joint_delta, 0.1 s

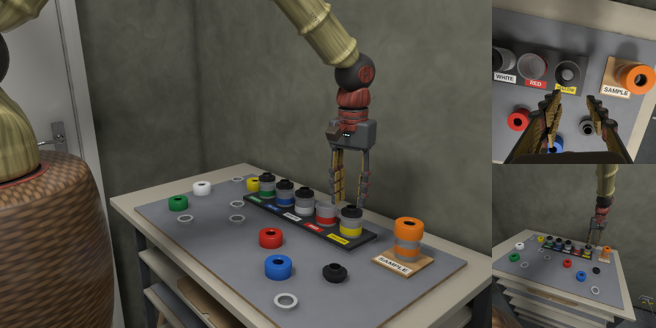R joints 19 43 27 67 0 42 -31, 694 -223 994, 1 0 -100, 21 -98 1, 44. Torso joints 412. Base. Camera -14 -751 1360, 58 75 -31, 78 -62 -3

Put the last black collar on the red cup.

R530471530546500458471500 B500500500
